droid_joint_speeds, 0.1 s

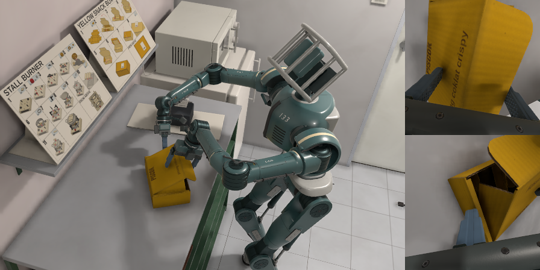R joints 78 41 -86 78 -68 62 -149, 549 -132 75, 4 59 -81, 4 81 59, 0. L joints 91 14 -96 94 -111 81 -4, 501 -3 103, 37 1 -93, -93 -6 -37, 99. Torso joints 402. Base. Camera 666 1218 1308, -16 -75 -64, -99 16 5

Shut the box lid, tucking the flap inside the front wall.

[-0.01, -0.01, 0.00, -0.02, 0.01, 0.00, -0.02, 1.00, -0.10, -0.02, -0.01, -0.12, 0.08, -0.03, -0.10, 0.21, 0.001, 0.000, 0.000, 0.00]
